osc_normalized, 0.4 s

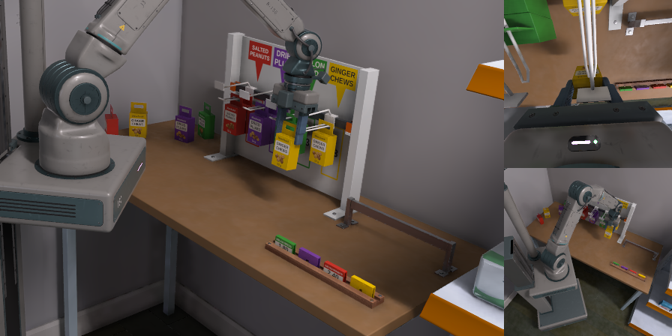R 515 240 204, -5 -5 -100, 73 -69 0, 53. Base. Camera 458 -1290 707, -2 93 -36, 100 5 8

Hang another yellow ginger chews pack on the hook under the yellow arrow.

[0.051, 0.000, -0.012, 0.000, 0.000, 0.000, 0.06, 0.000, 0.000, 0.000]
